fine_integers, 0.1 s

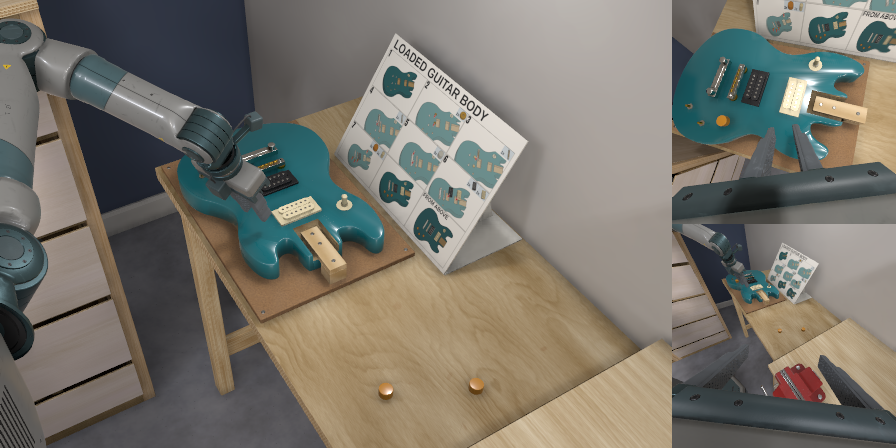R 551 -68 368, 14 73 -67, 98 -21 -3, 128. L 374 624 112, 22 32 -92, 78 -62 -3, 32. Base. Camera 491 -440 1101, 2 72 -70, 100 -4 -1
55145,-6849,36837,-19276,-15421,-8311,12800,37351,62431,11192,-26147,-12550,-5146,3189,0,0,0

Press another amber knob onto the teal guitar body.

55121,-6854,36838,-19270,-15417,-8311,12800,42097,54828,11172,-27897,-9850,-5210,3189,-10,-7,-2
